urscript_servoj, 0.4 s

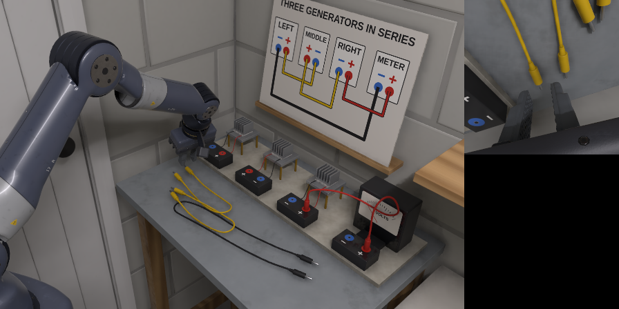R joints 20 57 61 25 57 -86, 648 -129 51, 23 30 -93, -80 60 0, 25. Torso joints 526. Camera -298 -570 760, 79 26 -56, 32 -95 0
servoj([0.3481, 0.9944, 1.0714, 0.4362, 0.9994, -1.4986])
rq_move(198)
set_torso([0.526])

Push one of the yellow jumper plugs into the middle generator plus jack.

servoj([0.3500, 1.0585, 1.0548, 0.4497, 0.9582, -1.5244])
